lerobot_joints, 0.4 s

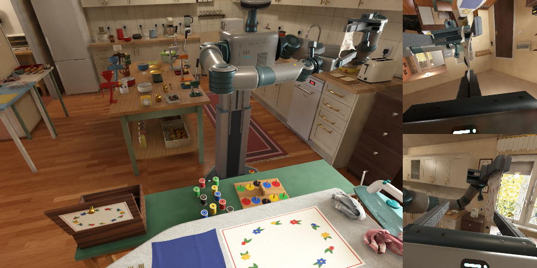R joints 91 16 -90 110 27 17 -116, 414 256 1395, -34 93 13, 94 34 0, 126. L joints 49 74 -13 128 134 -39 157, 472 217 1502, 35 -94 0, 94 35 0, 2. Torso joints 845. Base. Camera 1242 -607 1633, -82 21 -54, 27 96 -3
{"right_j1.pos": 90.9, "right_j2.pos": 15.9, "right_j3.pos": -90.3, "right_j4.pos": 110.4, "right_j5.pos": 27.2, "right_j6.pos": 17.3, "right_j7.pos": -115.6, "right_grip.pos": 99, "left_j1.pos": 49.2, "left_j2.pos": 74.0, "left_j3.pos": -13.4, "left_j4.pos": 128.3, "left_j5.pos": 134.3, "left_j6.pos": -38.5, "left_j7.pos": 157.0, "left_grip.pos": 2, "t1.pos": 845.1, "forward.pos": 0.0, "left.pos": 0.0, "turn_left.pos": 0.0}

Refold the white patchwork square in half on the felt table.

{"right_j1.pos": 72.5, "right_j2.pos": 14.1, "right_j3.pos": -79.1, "right_j4.pos": 108.8, "right_j5.pos": 28.3, "right_j6.pos": 22.8, "right_j7.pos": -126.8, "right_grip.pos": 99, "left_j1.pos": 49.1, "left_j2.pos": 74.1, "left_j3.pos": -13.2, "left_j4.pos": 128.3, "left_j5.pos": 134.4, "left_j6.pos": -38.5, "left_j7.pos": 156.9, "left_grip.pos": 0, "t1.pos": 845.0, "forward.pos": 0.1, "left.pos": 0.0, "turn_left.pos": 0.0}
